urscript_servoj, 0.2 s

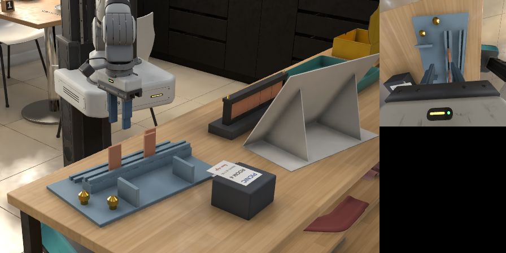R joints 26 33 88 0 59 -126, 587 -255 187, 0 0 -100, -99 -17 0, 40. Torso joints 481. Base. Camera 1706 -864 732, -74 54 -40, 58 82 4
servoj([0.4512, 0.5728, 1.5357, -0.0009, 1.0357, -2.1905])
rq_move(163)
set_torso([0.481])
set_base([0.000, 0.000, 0.0000])

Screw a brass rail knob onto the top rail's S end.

servoj([0.5154, 0.6731, 1.3625, -0.0097, 1.1130, -2.2421])
